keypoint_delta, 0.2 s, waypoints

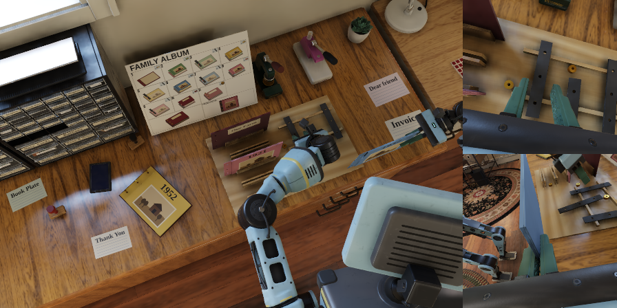R 568 1289 483, -82 47 -33, -38 0 93, 4. L 243 1367 534, -23 82 53, 92 0 39, 34. Base. Camera 1435, 0 95 32, 100 0 0

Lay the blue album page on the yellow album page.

R500501500498499504501499496 L497520509496500498504500502 B500500500
